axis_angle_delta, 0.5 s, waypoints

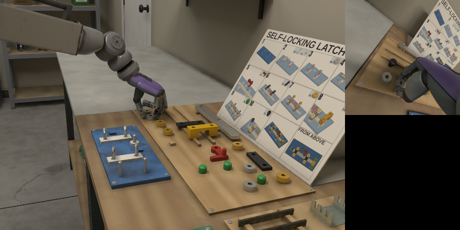R 205 716 15, 0 0 -100, 66 75 0, 18, tips 15 30 122, 24 63 123, 6 64 123, -8 30 75, -17 31 66. Base. Camera 907 59 376, -64 68 -35, 72 69 3

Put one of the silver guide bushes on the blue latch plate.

position: 0.1 -0.1 1.7; gripper: 0.3; thumb: 0.0 0.8 -0.2; index: -0.1 -0.3 -0.1; middle: 0.0 -0.5 -0.2; ring: 0.0 -0.2 -0.6; little: 0.1 0.0 -0.6
base: 0.0 0.0 0.0
